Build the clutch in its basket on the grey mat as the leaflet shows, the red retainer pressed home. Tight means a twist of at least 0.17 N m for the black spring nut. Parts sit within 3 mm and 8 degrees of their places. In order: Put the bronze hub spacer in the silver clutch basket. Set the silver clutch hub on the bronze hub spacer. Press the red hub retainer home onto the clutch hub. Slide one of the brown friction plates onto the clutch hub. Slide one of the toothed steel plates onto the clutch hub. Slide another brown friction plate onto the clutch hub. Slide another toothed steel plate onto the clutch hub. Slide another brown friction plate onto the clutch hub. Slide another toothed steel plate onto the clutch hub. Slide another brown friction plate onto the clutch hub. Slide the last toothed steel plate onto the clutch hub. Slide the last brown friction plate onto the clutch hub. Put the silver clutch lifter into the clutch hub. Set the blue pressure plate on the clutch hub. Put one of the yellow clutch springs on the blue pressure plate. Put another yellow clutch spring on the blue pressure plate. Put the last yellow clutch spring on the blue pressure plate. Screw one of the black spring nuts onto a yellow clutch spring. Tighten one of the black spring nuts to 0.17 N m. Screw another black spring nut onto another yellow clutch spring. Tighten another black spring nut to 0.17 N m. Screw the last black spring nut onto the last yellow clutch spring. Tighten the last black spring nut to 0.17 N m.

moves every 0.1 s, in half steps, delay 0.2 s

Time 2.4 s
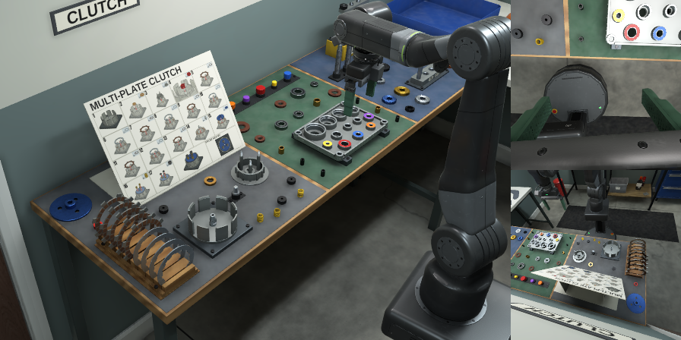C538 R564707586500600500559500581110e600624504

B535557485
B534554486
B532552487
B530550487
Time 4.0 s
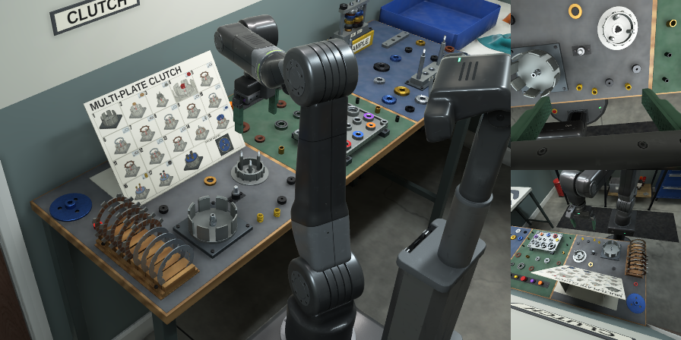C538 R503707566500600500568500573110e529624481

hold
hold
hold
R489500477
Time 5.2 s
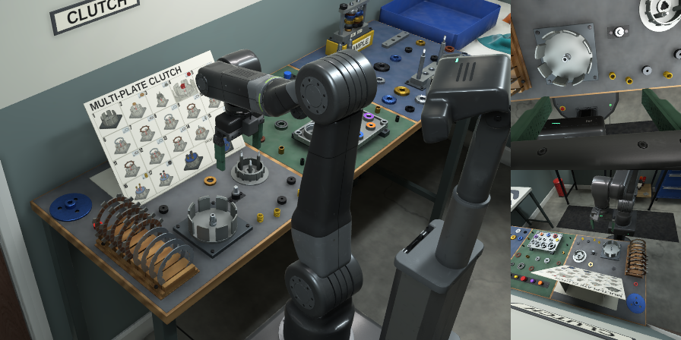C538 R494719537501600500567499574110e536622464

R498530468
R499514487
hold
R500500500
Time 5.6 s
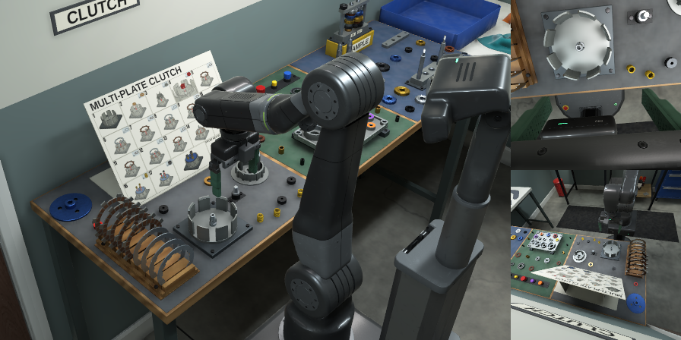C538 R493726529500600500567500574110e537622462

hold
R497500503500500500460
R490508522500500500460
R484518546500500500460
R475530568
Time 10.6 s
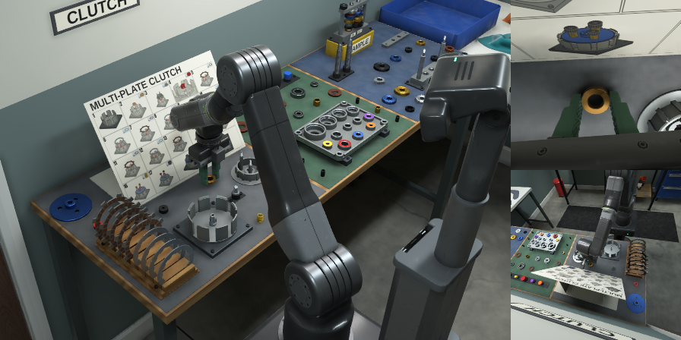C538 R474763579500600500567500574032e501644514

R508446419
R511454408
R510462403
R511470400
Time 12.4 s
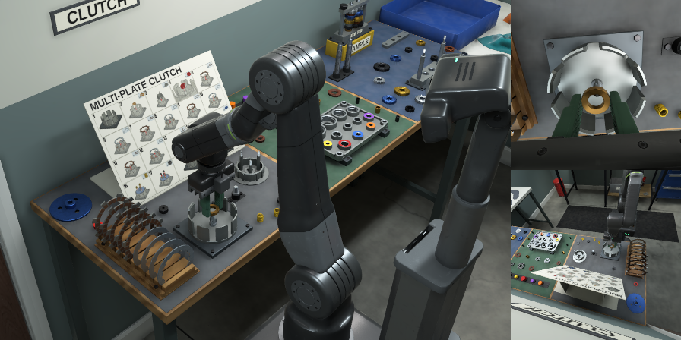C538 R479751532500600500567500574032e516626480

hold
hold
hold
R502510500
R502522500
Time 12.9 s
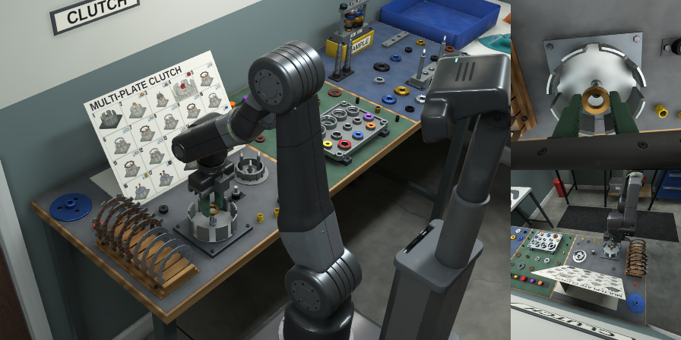C538 R479751533500600500567500574032e516626480

R502532500
R500538498
R500536498
R500532498500500500513
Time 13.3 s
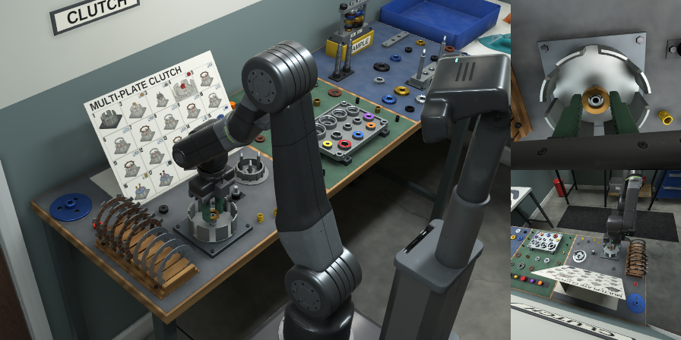C538 R479758533500600500567500574032e511628484

R500518500
R500506500
hold
hold
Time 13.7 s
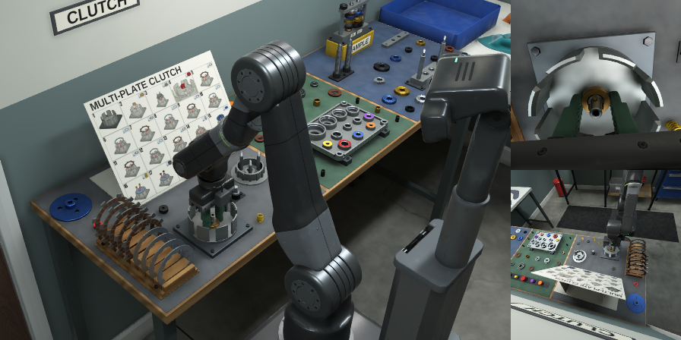C538 R479763533500600500567500574036e508630486

hold
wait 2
R502474499
R504446501
R506424508
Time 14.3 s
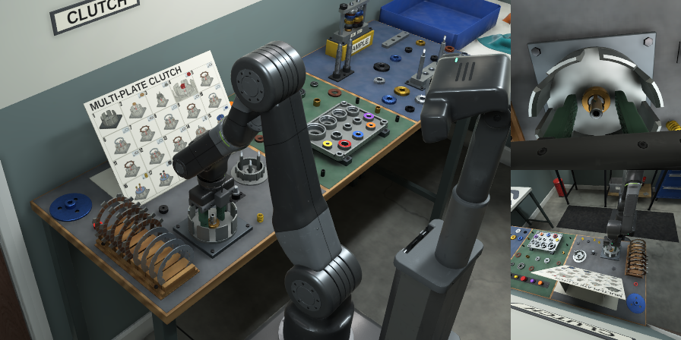C538 R479761533500600500567500574045e510629485

R509412521500502500540
R517418539500502500540
R522432559500500500540
R528454577500500500540
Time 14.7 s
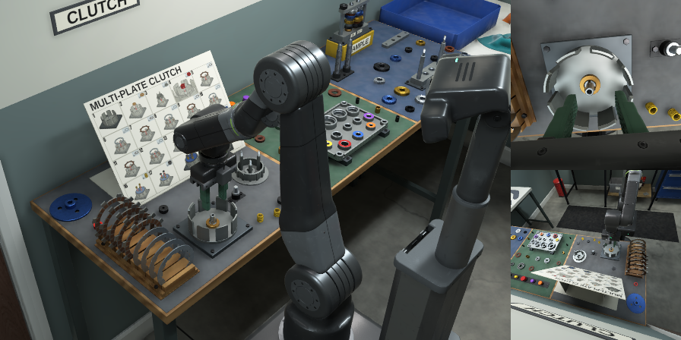C538 R481743538500600500567500574045e520625478

R534476587499502498540
R537494592500502498540
R536504594500500500520
R537512592500500500500
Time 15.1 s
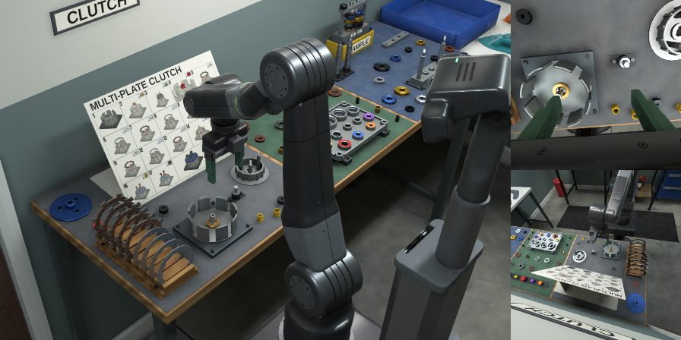C538 R488736557500600500568500573085e520627486

R535520591
R535524589502502499500
R534526585
R529526573
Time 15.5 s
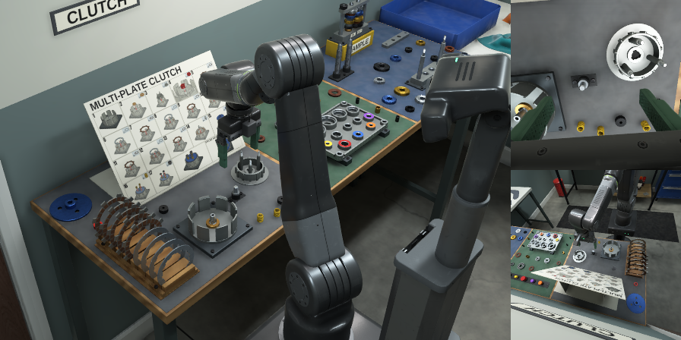C538 R496741577500600499568500573104e517633502

R524526560
R514524534
R505520512
R500510500
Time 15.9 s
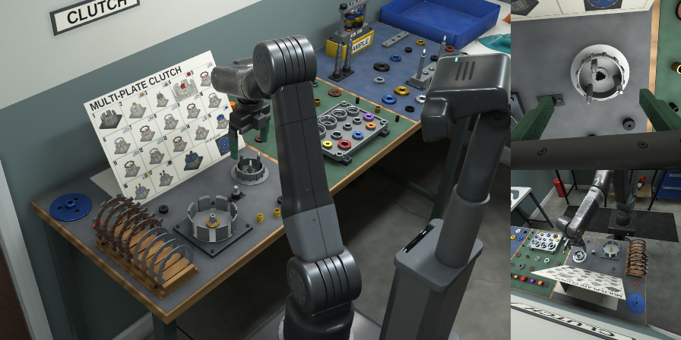C538 R501747591500600499569500573104e516639514

hold
hold
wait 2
R501498496
hold
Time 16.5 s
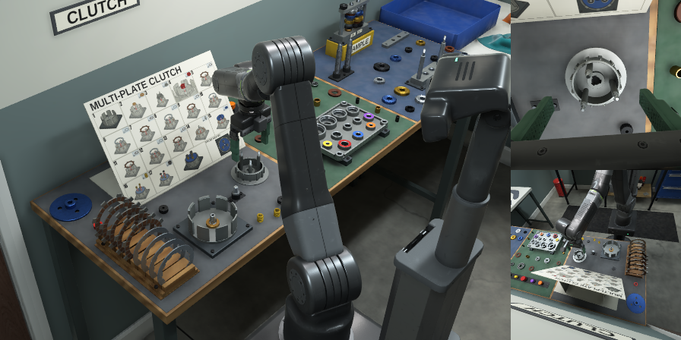C538 R501748591500600500569500573104e516639515

R501498496
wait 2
R501518496
R500540498
R500554498
R500554498
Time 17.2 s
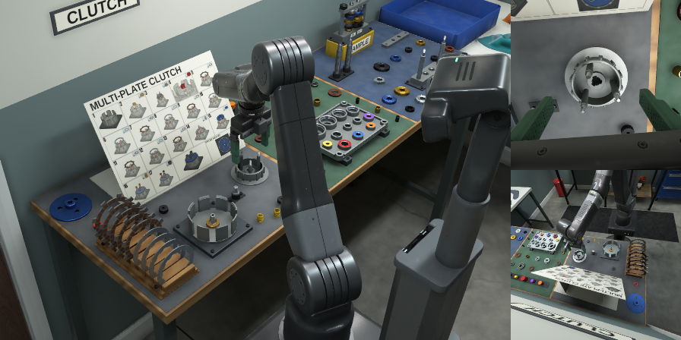C538 R501753591500600500569500573104e515641516

R500548498
R500538498
R500520498
hold
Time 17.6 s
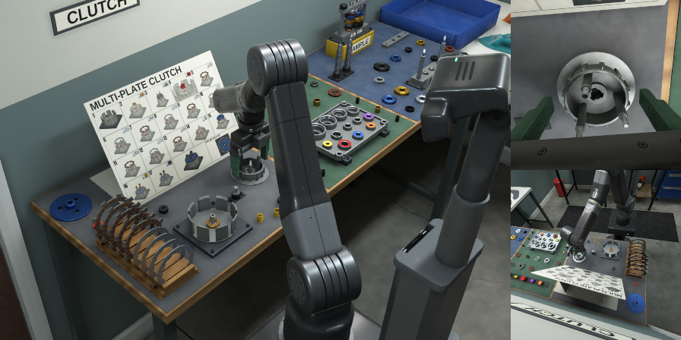C538 R501764591500600500569500573104e513645521

hold
R499498498500498502460
R499498498500498502460
R500498498500500500460
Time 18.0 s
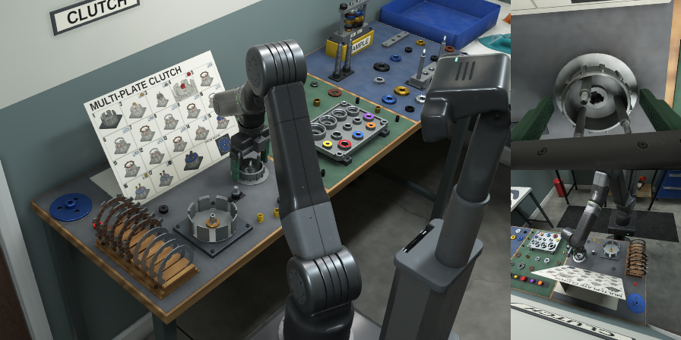C538 R501765591500600500568500573104e513645522

hold
R500500498502500500464
hold
R500500498500500500500
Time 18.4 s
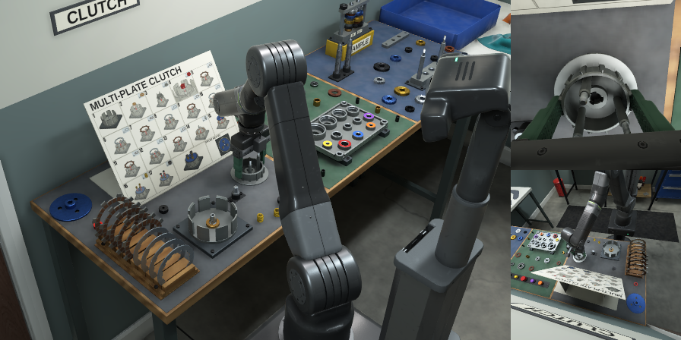C538 R501764591500600500568500573081e513645522

hold
hold
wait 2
R500474494
R497448487502502500500
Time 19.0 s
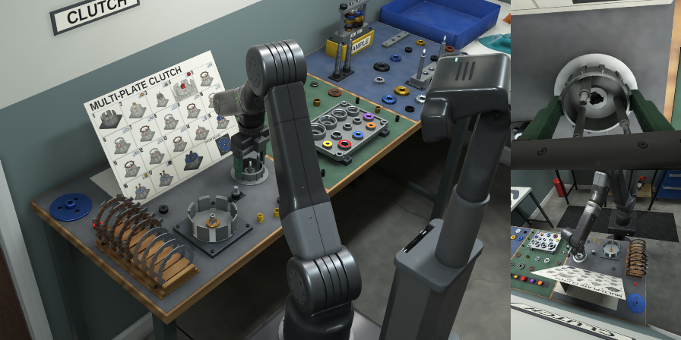C538 R501765591500600500568500573081e513645522

R488434466502504500500
R479436443500506500500
R471446425498510500500
R467458411500514500500
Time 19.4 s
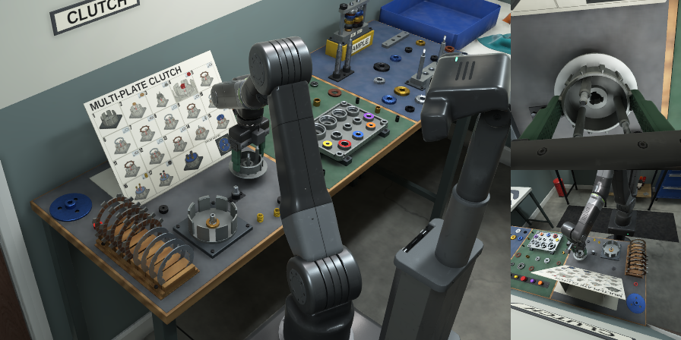C538 R498753584500600500570500571081e515638511

R464470404500514500500
R465476402500512500500
R463482402498512500500
R463484402498514501500
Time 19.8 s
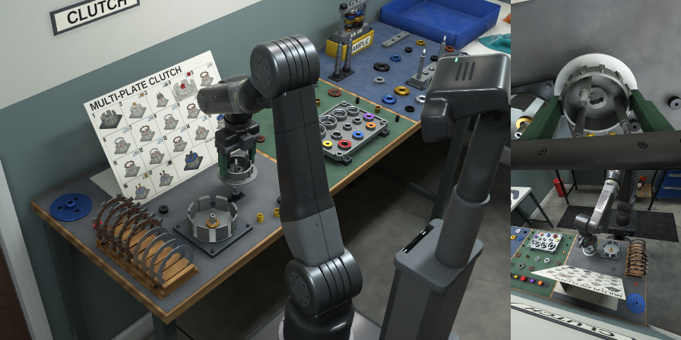C538 R491746564500600501577499564081e516630495

R463488402500512502500
R464490404500510500500
R470494416500508500500
R476500432
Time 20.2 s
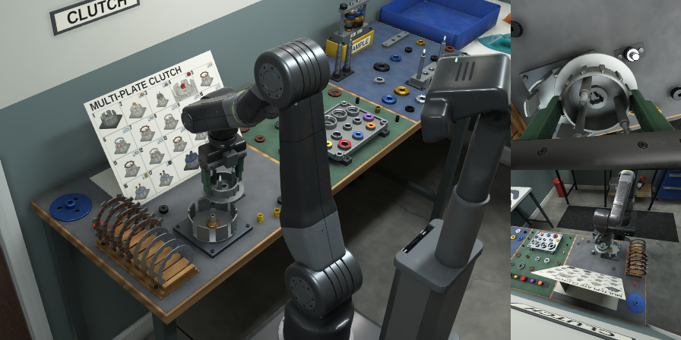C538 R482743543500600501583500556081e519626481

R486508457498502501500
R492514482
R497510495
hold
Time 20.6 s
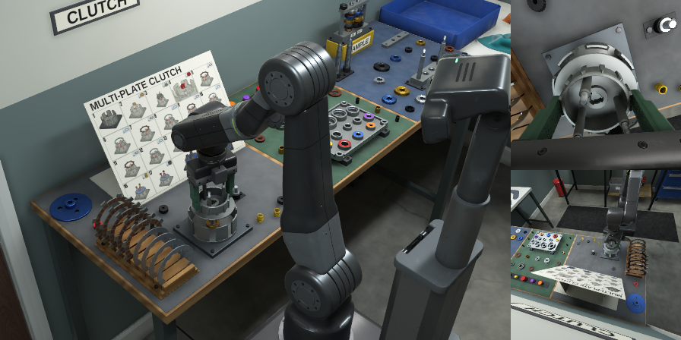C538 R479745533500600500584500554081e520625477

hold
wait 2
R502500500
R501500502
hold
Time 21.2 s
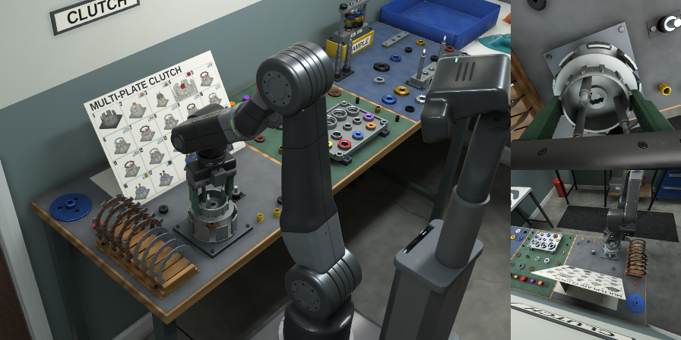C538 R478746533500600500584501554081e519625477

hold
hold
R502506499
R502516499
R500522498
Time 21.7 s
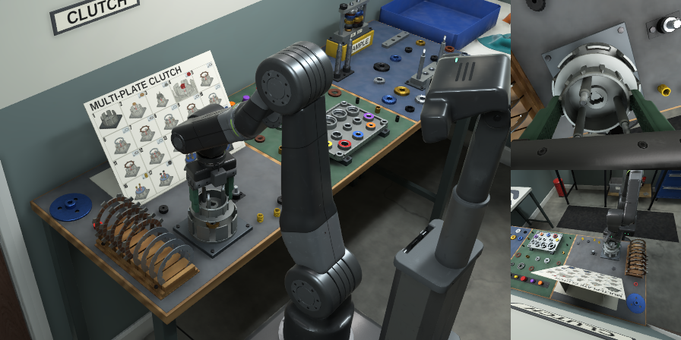C538 R479747533500600500584500554081e519625478

R500526498
R502528499
R502526499
R500524498
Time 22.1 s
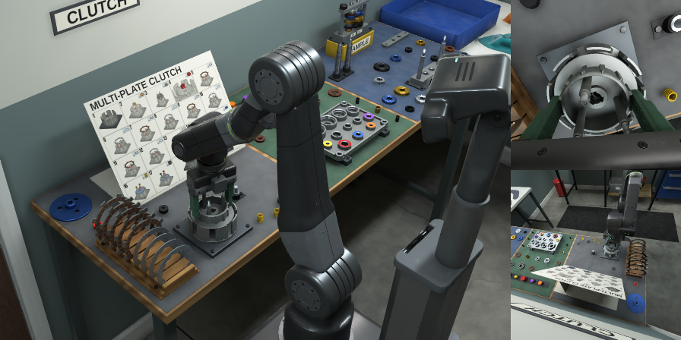C538 R479753533500600500584500554081e515627481

R500522498
R500512498
hold
hold
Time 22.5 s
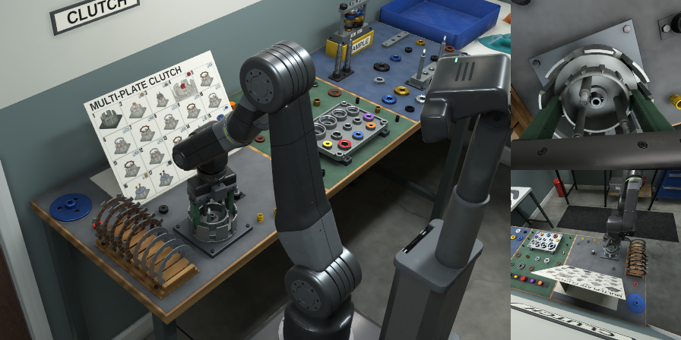C538 R479758533500600500584500554081e512628483

R502498499500500500510
R502498499500500500508
hold
hold
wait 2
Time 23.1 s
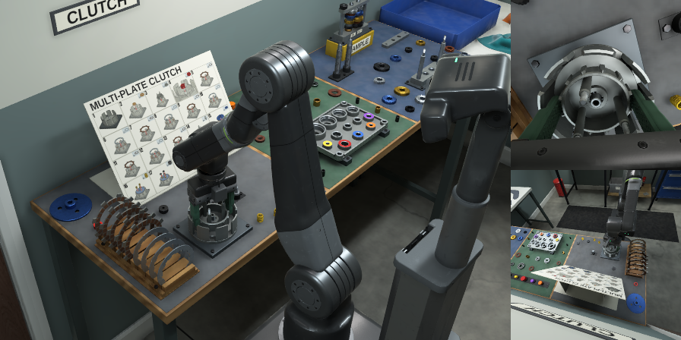C538 R479757533500600500584500554090e512628483

R500500500
hold
hold
hold
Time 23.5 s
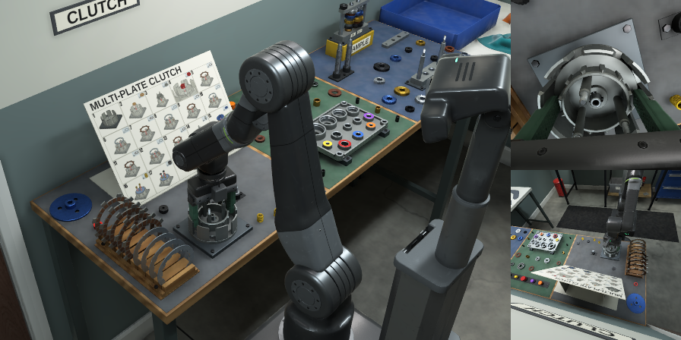C538 R479758533500600500584500554089e512628483

R500474498
R500446500
R495426505
R483420512
R459430525500502500500
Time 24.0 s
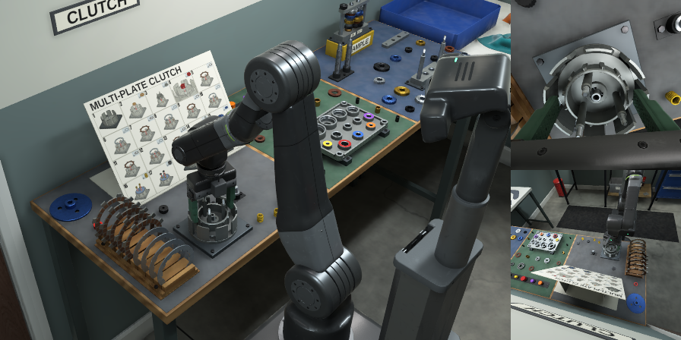C538 R478750533500600500584500554089e518626478

R435444537500502500460
R416464541500504500460
R406482536500504500460
R400498529500504500500
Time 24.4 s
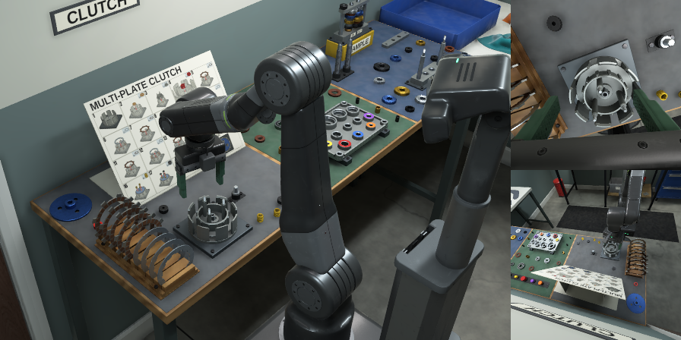C538 R467735540500600500585500553089e514627480

R396506519500504500460
R395514509502502500481
R397522499501502502500
R400528487500504502500
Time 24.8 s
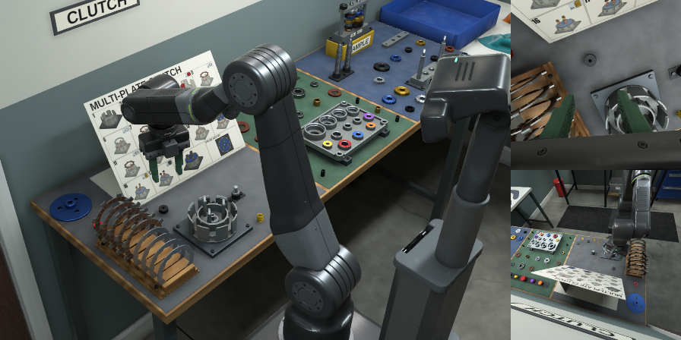C538 R445735545501600500586499551042e499633487

R404532480500504502500
R408538471501504502500
R414546466
R425554463500502500500
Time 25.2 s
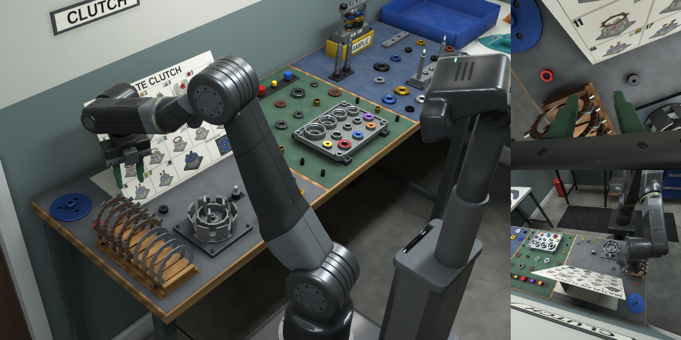C538 R422742542500600500588500548042e483642489

R439560464
R463556474
R486546488
R500524498
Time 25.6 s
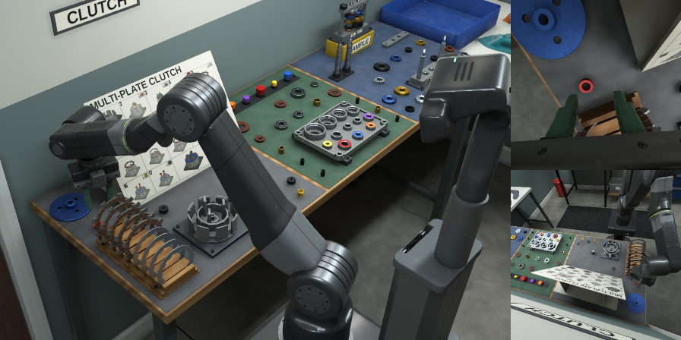C538 R406755535501600500588499547042e471651489

R502506500
hold
hold
hold
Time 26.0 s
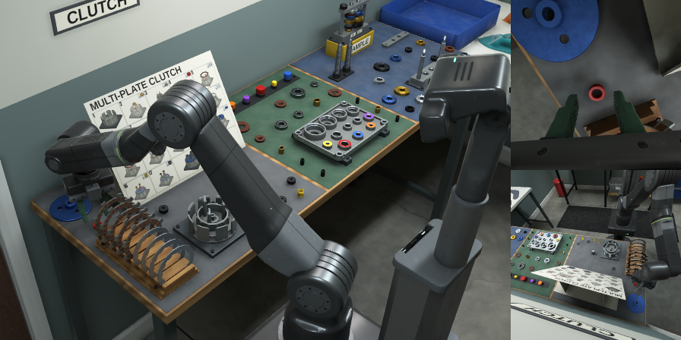C538 R405760534500600500588500547042e470652489

hold
R504496501
hold
R504498499
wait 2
R502514500
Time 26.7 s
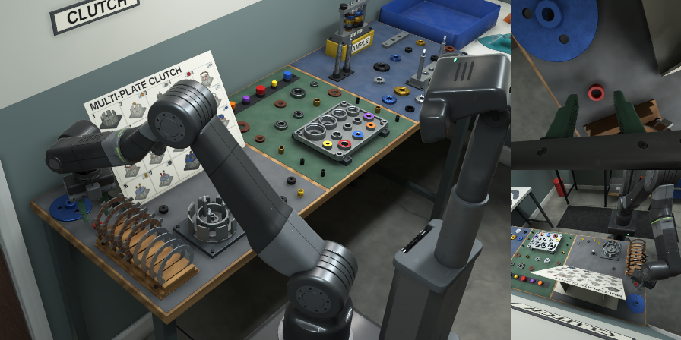C538 R406760534500600500588500547042e470652489

R502528500500502502500
R502532500
R504528501500500500500
R504516499
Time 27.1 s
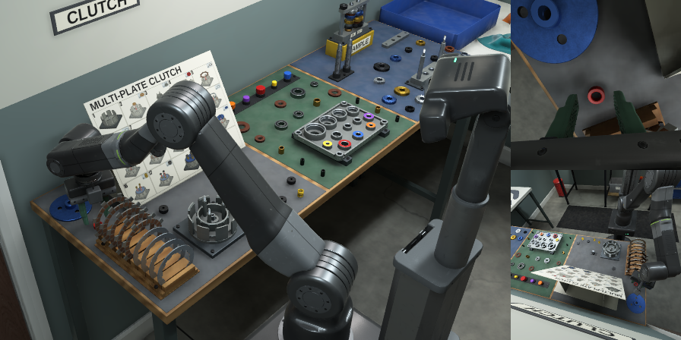C538 R405764534500600500589500546042e469654490

R502504499
hold
R502498500500500500460
R502498500500500500460
